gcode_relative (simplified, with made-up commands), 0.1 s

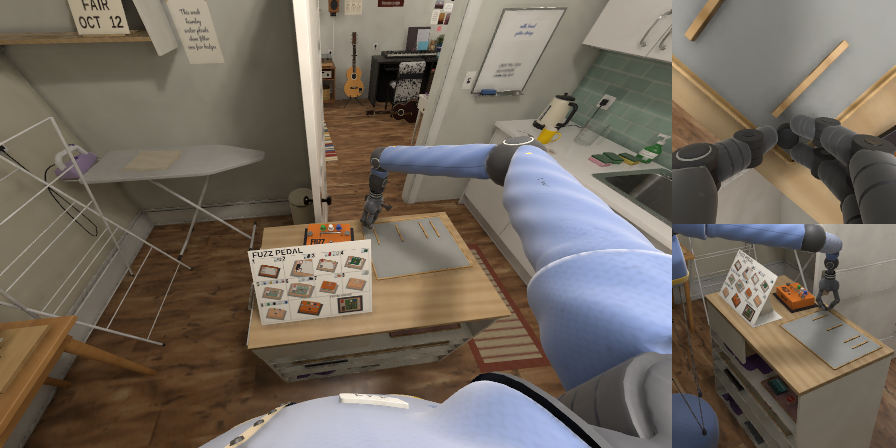R 890 -291 53, 1 0 -100, -67 74 -1, 11, tips 0 -18 176, 15 15 177, -15 17 178. Base. Camera 140 -17 873, 68 -9 -73, -13 -99 0

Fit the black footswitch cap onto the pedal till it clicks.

G91 G1 X-8.2 Y16.3 Z10.0 A-0.1 B0.1 C-1.4 S0.0
M100 (thumb) 0.0 -1.2 -0.2
M100 (index) 0.0 1.0 0.1
M100 (middle) 0.0 1.4 0.1
